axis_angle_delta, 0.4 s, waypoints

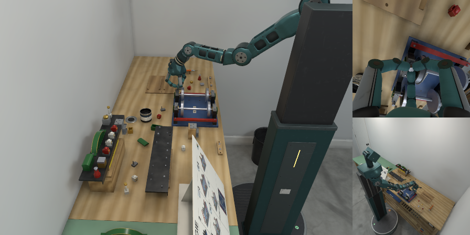R 288 528 93, 3 -3 -100, -17 -99 3, 7, tips 0 -12 135, 10 6 136, -11 6 136. Base. Camera -1067 490 854, 81 3 -58, 4 -100 1

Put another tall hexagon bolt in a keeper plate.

position: 0.0 0.0 -0.5; gripper: 0.0; thumb: 0.0 0.3 -0.1; index: -0.6 -0.4 -0.4; middle: 0.6 -0.4 -0.4
base: 0.0 0.0 0.0
